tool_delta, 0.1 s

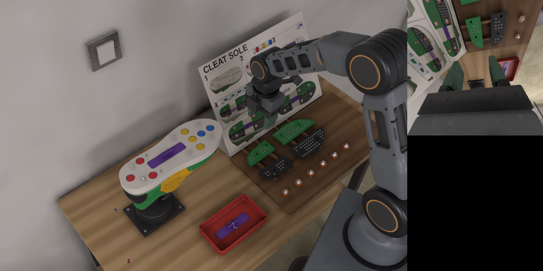R 151 927 842, 0 100 0, 64 1 -77, 51. Camera 1118, -1 77 64, 100 1 0

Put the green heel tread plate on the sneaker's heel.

R508502562500500500504
